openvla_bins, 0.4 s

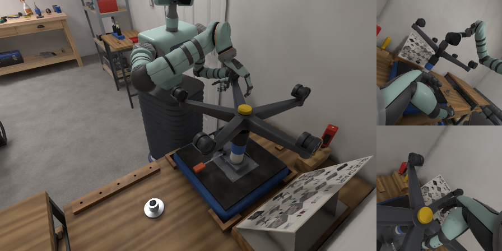R 181 -133 734, 0 75 66, 76 43 -49, 70, tips 12 -2 104, 18 81 105, 3 81 105. L 166 -230 1169, -90 36 -26, -43 -57 70, 50, tips 12 -8 105, 18 -71 105, 3 -70 105. Base. Camera 839, -3 -77 -64

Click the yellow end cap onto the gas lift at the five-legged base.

71 85 131 126 127 124 222 128 128 128 128 128 128 128 128 128 128 128 128 128 128 128 159 128 128 128 128 128 128 128 128 128 128 128 128
